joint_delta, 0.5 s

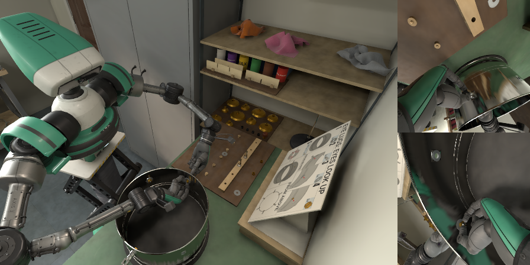R joints 75 64 -93 119 85 -24 143, 458 -39 112, 23 97 -1, 33 -8 -94, 2, tips 17 34 106, 19 57 109, 7 45 63, -10 43 56, -22 42 52. L joints 59 40 -62 88 113 -70 110, 468 0 115, -23 -97 0, -2 0 100, 0, tips 17 -39 125, 16 -54 126, 6 -45 65, -11 -43 57, -22 -42 52. Torso joints 346. Base. Camera 652 -504 833, -22 70 -68, 95 30 0

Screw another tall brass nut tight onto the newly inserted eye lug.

R508462538408833341425498t503521487i505479484m500500500r500500499l501500499 L500500501501500500501501t498492497i501506498m500500499r500500500l500500500 B500500500
